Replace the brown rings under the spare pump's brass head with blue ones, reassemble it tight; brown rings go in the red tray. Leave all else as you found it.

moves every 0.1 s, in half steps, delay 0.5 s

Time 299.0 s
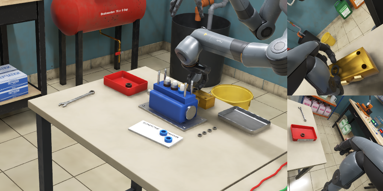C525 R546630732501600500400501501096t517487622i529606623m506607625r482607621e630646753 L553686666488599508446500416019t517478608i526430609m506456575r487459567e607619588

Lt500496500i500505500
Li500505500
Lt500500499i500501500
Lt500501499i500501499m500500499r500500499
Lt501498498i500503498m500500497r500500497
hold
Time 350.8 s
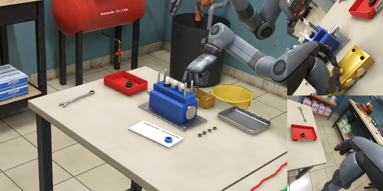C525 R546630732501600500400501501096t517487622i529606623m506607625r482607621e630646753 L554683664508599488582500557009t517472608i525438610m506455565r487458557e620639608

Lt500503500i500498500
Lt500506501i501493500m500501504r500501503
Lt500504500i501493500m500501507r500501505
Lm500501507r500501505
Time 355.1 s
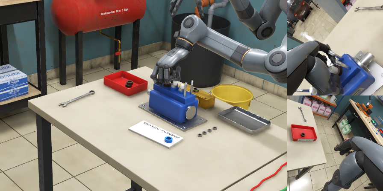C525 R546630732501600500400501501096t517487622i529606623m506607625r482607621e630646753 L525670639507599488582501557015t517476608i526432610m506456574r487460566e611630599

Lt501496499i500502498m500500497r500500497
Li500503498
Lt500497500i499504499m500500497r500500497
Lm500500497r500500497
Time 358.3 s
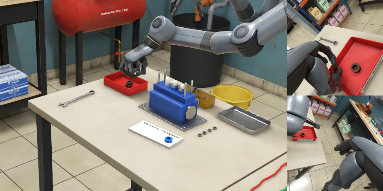C525 R546630732501600500400501501096t517487622i529606623m506607625r482607621e630646753 L495680679501600498593500536009t517473608i525438609m506456565r487458558e588622634

L499504498i500503498m500501503r500501503
L500524500m500501503r500501503
L500542500
L500538500
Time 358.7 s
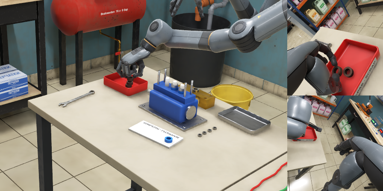C525 R546630732501600500400501501096t517487622i529606623m506607625r482607621e630646753 L491684683500600499594500534010t517473608i525438609m506455564r486457557e588621638

L500520500i500502499
L501508502i500501500
Lt500501500i500499500
Lt500502500i500498500
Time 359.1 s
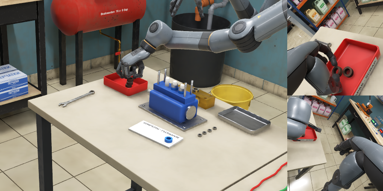C525 R546630732501600500400501501096t517487622i529606623m506607625r482607621e630646753 L491686682500600500594501534010t517474608i525439609m506456567r487458560e588621639

Lt500503500i500497500
Lt500503500i500497500
Lt500503500i500494500m500500503r500501503
Lt501500500m500500505r500501504
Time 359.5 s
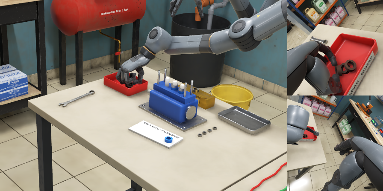C525 R546630732501600500400501501096t517487622i529606623m506607625r482607621e630646753 L491692683499600500594501534010t517474608i525439609m506456568r487458560e588621642

Lt500499500m500500505r500501505
Lt500499500m500500504
Lr500500502
Lr500500501
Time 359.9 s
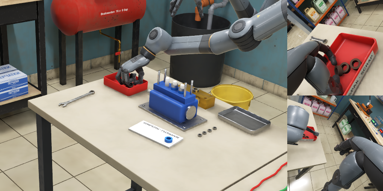C525 R546630732501600500400501501096t517487622i529606623m506607625r482607621e630646753 L491692682500600500594501534013t517476608i525436609m506456568r487458560e589621642

Lm500500501
L502496499t500501500i500498500
L501472497
L502446492t500501500e494496459
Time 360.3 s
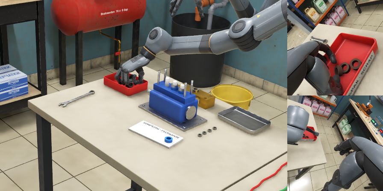C525 R546630732501600500400501501096t517487622i529606623m506607625r482607621e630646753 L491692683500600500594501534016t517477608i526431609m506456574r487460566e589621642

L512432465499504498500
L523428434498506497500
L530428414497506499500
L532430406497506499500
L532434406496508498500
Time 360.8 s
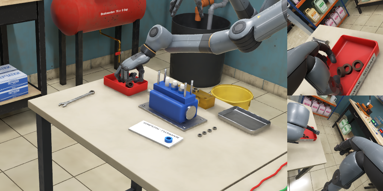C525 R546630732501600500400501501096t517487622i529606623m506607625r482607621e630646753 L491690682499600500594501534018t517477608i526430609m506456575r487460566e588621640

L532436406496508498500e530488410
L532440406496506498500e532484413
L534448402495506496500
L536472397495508496500
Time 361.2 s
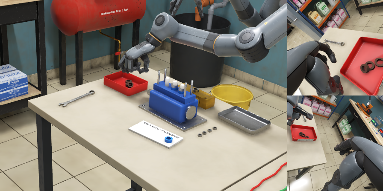C525 R546630732501600500400501501096t517487622i529606623m506607625r482607621e630646753 L496673668500600498595501530018t517478608i526429609m506456575r487460566e591623622

L537498391495508499500
L536524394495508499500
L536540397496508498500e566484439
L534552402496508498500e564482447
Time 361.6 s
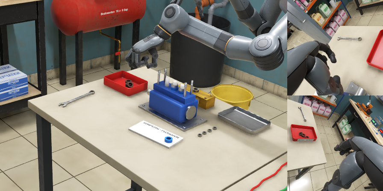C525 R546630732501600500400501501096t517487622i529606623m506607625r482607621e630646753 L503659647500600496597501525018t517478608i526429609m506456575r487460566e598621602

L533556403497506499500e562484456
L532560406497506499500e557486463
L533562408496506500500e552486471
L533564408496506500500
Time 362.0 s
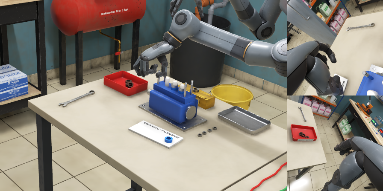C525 R546630732501600500400501501096t517487622i529606623m506607625r482607621e630646753 L511660624501600492598500519018t517478608i526429609m506456575r487460566e610619586

L532562410497508499500
L526554423497506499500
L520544441497504499500
L511536468
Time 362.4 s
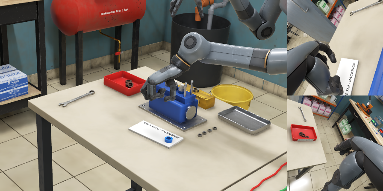C525 R546630732501600500400501501096t517487622i529606623m506607625r482607621e630646753 L518672603501599489599500514018t517478608i526429609m506456575r487460566e623615575

L505528490
L501514502
hold
L500498500498500501500
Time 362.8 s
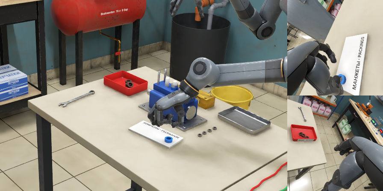C525 R546630732501600500400501501096t517487622i529606623m506607625r482607621e630646753 L525685585501599487600500509018t517478608i526429609m506456575r487460566e632613571

hold
hold
L500500500
L500504500
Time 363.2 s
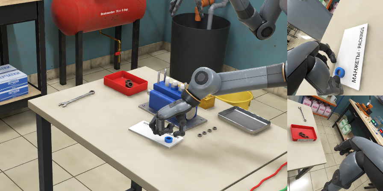C525 R546630732501600500400501501096t517487622i529606623m506607625r482607621e630646753 L526690582501599486600500509018t517478608i526429609m506456575r487460566e633614572

L502508499
L502510499
L502510499
L500510500
L501510502
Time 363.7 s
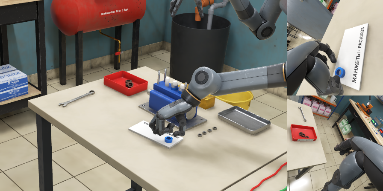C525 R546630732501600500400501501096t517487622i529606623m506607625r482607621e630646753 L526690582501599486600500509018t517478608i526429609m506456575r487460566e633614572

L501510502
L500510500
L500510500
L500510500
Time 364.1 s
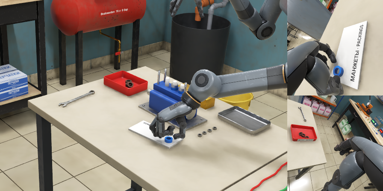C525 R546630732501600500400501501096t517487622i529606623m506607625r482607621e630646753 L526692582501599486600500509018t517478608i526429609m506456575r487460566e633615572

L500500500i500500501
hold
Li500500501
hold
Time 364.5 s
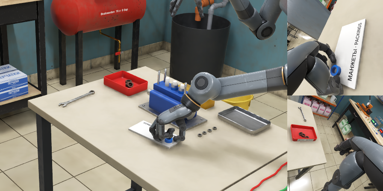C525 R546630732501600500400501501096t517487622i529606623m506607625r482607621e630646753 L526694582501599486600500509018t517478608i526429608m506456575r487460566e633617573

Li500499501
hold
Lt500498500i500502501
L502502499t500495500i499505500
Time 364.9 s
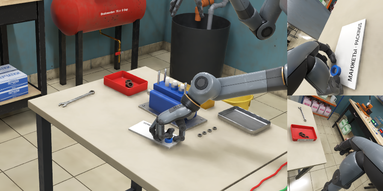C525 R546630732501600500400501501096t517487622i529606623m506607625r482607621e630646753 L526694582501599486600500509018t517478607i526430608m506456575r487460566e633617573

hold
Li499505500
Lt500498500i499505500
Lt500502500i500501500
Lt501500499i500501499m500500498r500500499
Lt501497498i500502498m500500497r500500497
L500500500i500502499
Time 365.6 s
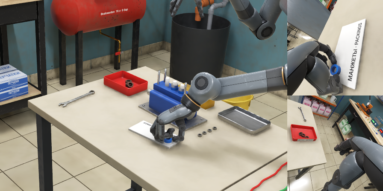C525 R546630732501600500400501501096t517487622i529606623m506607625r482607621e630646753 L526694582501599486600500509012t517474608i526434609m506456575r487460566e633617573

Lt501496499i500504499m500500497r500500497
Lt500498500m500500497r500500497
Lt500499500i500502500m500500497
Lm500500497r500499497
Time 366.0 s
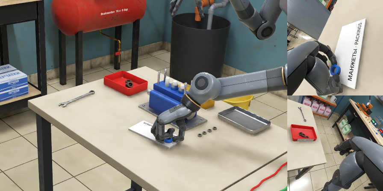C525 R546630732501600500400501501096t517487622i529606623m506607625r482607621e630646753 L526694582501599486600500509012t517475608i526436608m506456575r487460566e633617573

L500496500r500499499
L499476503
L499450510500498500500
L500426535500490500500
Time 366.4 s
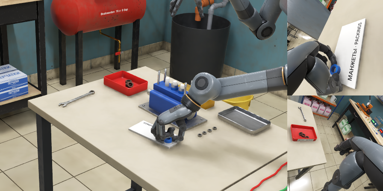C525 R546630732501600500400501501096t517487622i529606623m506607625r482607621e630646753 L526694582501599486600500509010t517473607i526436608m506456571r487460562e633617573

L501414563500484500500
L498410578500480500500
L497414584500478500500i500503499
L496414586499478498500i500504498e458508516
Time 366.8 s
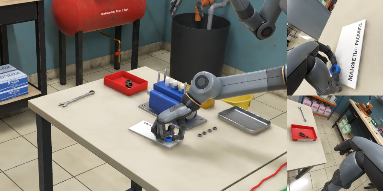C525 R546630732501600500400501501096t517487622i529606623m506607625r482607621e630646753 L526692582501599486600500509010t517473607i526436609m506456568r487459560e634616573

L497420588501478497500t500498499m500499499r500500499e446510523
L499432594502474499500i500505498m500499498r500499498
L499446606500472500500t500497499m500500497
L495464613499472498500m500500497r500499498
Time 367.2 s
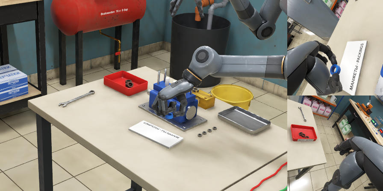C525 R547630732501600500400501501096t517487622i529606623m506607625r482607621e630646753 L526675594502599486598501519010t517473607i526436609m506456568r487459560e633614572

L497484614499470498500t501496499i500505498r500499498
L498512590499476498500
L499534561500484500500
L500540528e490510522
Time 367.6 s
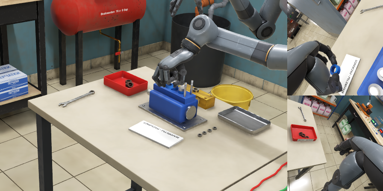C525 R546630732501600500400501501096t517487622i529606623m506607625r482607621e630646753 L526658613504599488593500536010t517473607i525436608m506455567r487458560e623617577

L502532508
L500516500t501497499i500504499
Lt501499499i500503499m500500501r500501501
L500500500m500500502r500501502
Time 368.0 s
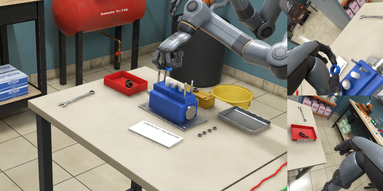C525 R546630732501600500400501501096t517487622i529606623m506607625r482607621e630646753 L525654636507599488584500555010t517472607i525437609m506456564r486457557e608625594

Lm500500503r500501503
Lt500499500m500500503
L502502499
L503506501
